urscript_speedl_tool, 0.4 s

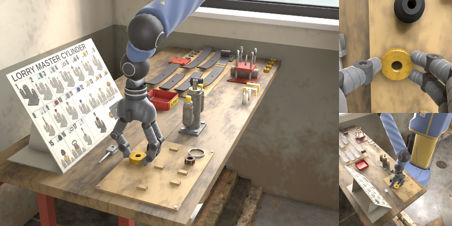R -79 601 1042, 1 100 2, 92 0 -38, 41, tips 0 -32 176, 15 31 178, -15 31 178. Base. Camera 629, 1 41 91, 100 -2 0

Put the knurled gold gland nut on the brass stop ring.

speedl(in_tool([0.080, 0.020, -0.148, 0.00, 0.03, 0.00]), a=5)
rq_move(210)
set_thumb([0.000, 0.000, 0.000])
set_index([0.000, 0.000, 0.000])
set_middle([0.000, 0.000, 0.000])
set_base([0.000, 0.000, 0.000])
